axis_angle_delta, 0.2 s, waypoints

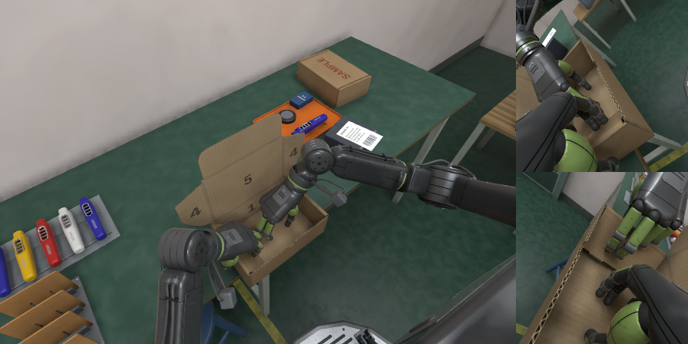R 425 21 767, 0 0 -100, -3 100 0, 42, tips 15 20 124, 24 80 125, 7 75 125, -10 40 62, -21 40 56. L 389 151 801, 13 4 -99, -12 99 2, 45, tips 15 -21 124, 24 -81 125, 6 -81 125, -10 -40 66, -22 -39 60. Base. Camera 117 237 1445, 57 -30 -77, -50 -87 -3

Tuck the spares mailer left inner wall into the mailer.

right position: -0.1 -0.2 -0.8; rotation: -0.94 0.30 0.19 0.7; gripper: 4.2; thumb: 0.0 -0.2 0.0; index: 0.0 -0.3 0.0; middle: 0.0 0.2 0.0; ring: 0.0 0.0 -0.3; little: 0.0 0.0 -0.1
left position: 0.0 0.4 -0.3; rotation: 0.47 -0.88 0.00 2.5; gripper: 4.2; thumb: 0.0 -0.3 0.0; index: 0.0 0.2 0.0; middle: 0.0 0.0 0.1; little: 0.0 0.0 0.0
base: 0.0 0.0 0.0
